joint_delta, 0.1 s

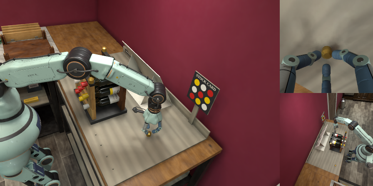R joints 31 61 50 3 65 -48, 575 -352 57, 0 0 -100, 96 26 0, 26, tips 0 -20 147, 19 10 147, -18 11 147. Torso joints 311. Base. Camera 121 -854 868, 44 62 -65, 86 -50 11

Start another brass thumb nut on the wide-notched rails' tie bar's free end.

R499513501500485499490t500503500i496498500m503498500 B500500500
